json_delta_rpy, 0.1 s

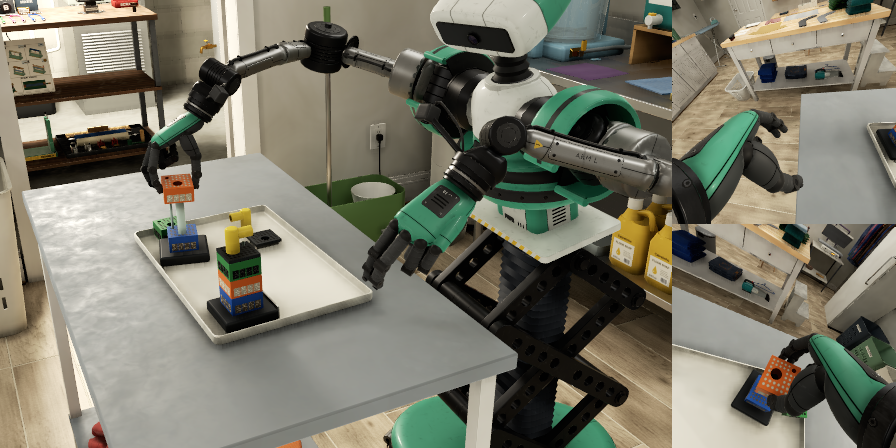R 672 -222 155, 4 18 -98, 99 -13 2, 50, tips 15 10 124, 25 75 126, 7 75 125, -10 43 56, -22 42 51. L 509 347 209, 19 -36 -91, -89 -45 -1, 71, tips 15 -3 124, 24 -90 125, 6 -90 125, -10 -41 66, -21 -39 60. Base. Camera 962 1161 685, -38 -83 -41, -91 42 -1

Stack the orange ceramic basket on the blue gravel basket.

{"right": {"grip": 0.36}, "left": {"grip": 0.75}}
